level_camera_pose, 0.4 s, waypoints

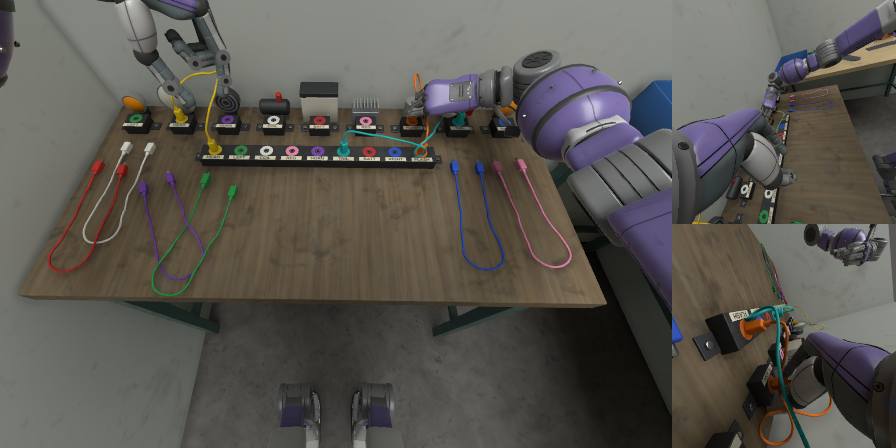R 183 438 517, -33 77 55, -94 -24 -23, 0, tips 10 41 121, 15 62 126, 7 45 62, -10 43 56. L -158 217 297, 11 97 -23, -91 0 -42, 14, tips 15 -26 124, 15 -67 126, 6 -44 75, -10 -40 66. Base. Head 0 62. Camera 483, 0 88 47, 100 0 0
R546610379467577555406476477000t500500500i500500500m500500500r500500500 L460554324511597477409500458014t500500500i500500500m500500500r500500500 B500500500 E500500

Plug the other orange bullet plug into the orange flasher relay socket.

R546608379469578554405477478000t506495501i501495497m500499507r500498506 L454556331517597480420502440015i499500500
